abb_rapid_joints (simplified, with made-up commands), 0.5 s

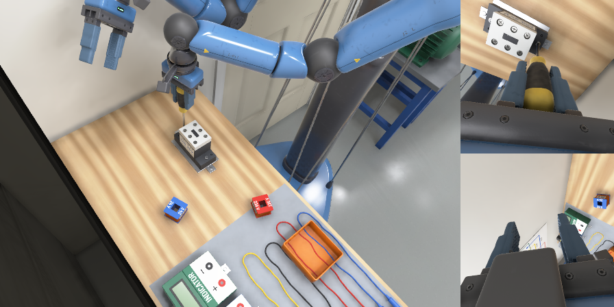R joints 20 20 116 34 -97 77, 609 -274 379, 66 35 -66, -70 -2 -71, 56. L joints -50 36 66 0 -102 -120, 443 -210 184, 0 0 -100, 17 -98 0, 30. Torso joints 840. Base. Camera 835 269 911, -43 -32 -85, -71 70 9
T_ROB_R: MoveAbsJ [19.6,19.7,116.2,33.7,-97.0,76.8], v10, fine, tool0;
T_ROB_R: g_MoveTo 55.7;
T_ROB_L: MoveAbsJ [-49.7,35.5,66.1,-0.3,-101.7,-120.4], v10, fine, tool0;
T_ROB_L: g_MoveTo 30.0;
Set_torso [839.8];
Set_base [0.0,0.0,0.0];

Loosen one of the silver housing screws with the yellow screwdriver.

T_ROB_R: MoveAbsJ [19.7,19.8,116.0,33.7,-97.0,76.8], v10, fine, tool0;
T_ROB_L: MoveAbsJ [-49.7,35.9,64.8,0.0,-101.1,-74.0], v20, fine, tool0;
T_ROB_L: g_MoveTo 0.4;
